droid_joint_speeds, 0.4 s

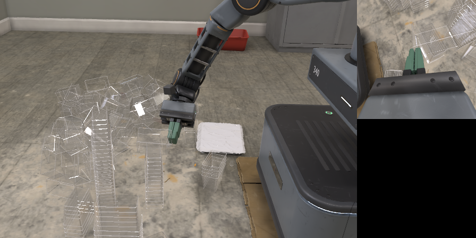R joints 35 94 57 54 69 -152, 506 -137 182, 18 79 -58, 98 -22 1, 0. Torso joints 54. Camera 491 752 681, 0 -90 -44, -100 -1 2

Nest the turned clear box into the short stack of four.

[0.01, -0.06, 0.08, 0.01, 0.01, -0.02, 0.99, 0.000]
